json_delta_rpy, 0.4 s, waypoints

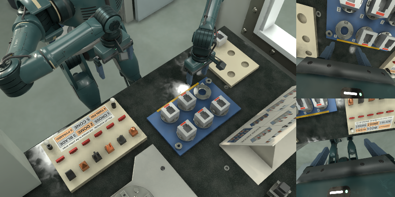R 333 -117 256, 0 0 -100, 0 -100 0, 110. L 488 136 111, 0 0 -100, -8 -100 0, 66. Base. Camera 904 -463 1085, -41 34 -85, 67 74 -2

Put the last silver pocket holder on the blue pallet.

{"right": {"position": {"x": -0.1, "y": -0.1, "z": 0.2}}, "left": {"position": {"x": -55.0, "y": 140.2, "z": -1.2}, "rotation": {"roll": 0.1, "pitch": 0.3, "yaw": 0.0}}, "base": {"forward": -0.3, "left": 0.0, "turn_left": 0.0}}
